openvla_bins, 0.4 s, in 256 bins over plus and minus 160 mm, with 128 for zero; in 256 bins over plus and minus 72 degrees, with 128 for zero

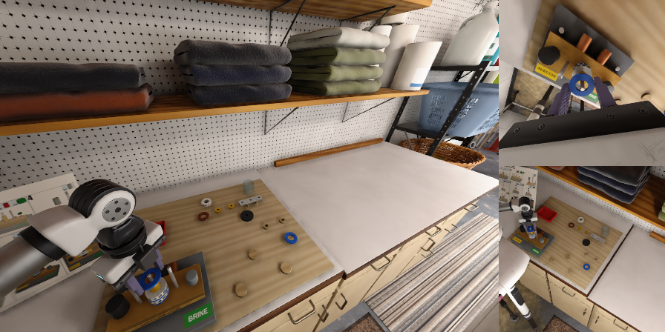R -230 251 379, 1 86 51, 37 -47 80, 45. Base. Camera 557, 0 -86 -51

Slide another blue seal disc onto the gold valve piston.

128 136 133 128 128 128 71 128 128 128
